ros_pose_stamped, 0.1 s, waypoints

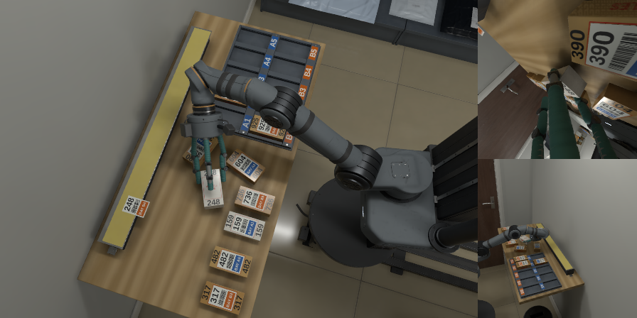R 628 80 4, -15 80 -58, 11 -57 -81, 68. Camera 516 374 1028, 3 -34 -94, -99 -10 0
pose: {position: {x: 0.6281, y: 0.0798, z: 0.0036}, orientation: {x: -0.886, y: -0.084, z: 0.044, w: 0.454}}
gripper: {position: 0.0676}

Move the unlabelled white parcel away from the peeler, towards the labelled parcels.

pose: {position: {x: 0.6271, y: 0.0801, z: 0.0034}, orientation: {x: -0.885, y: -0.088, z: 0.045, w: 0.454}}
gripper: {position: 0.0644}
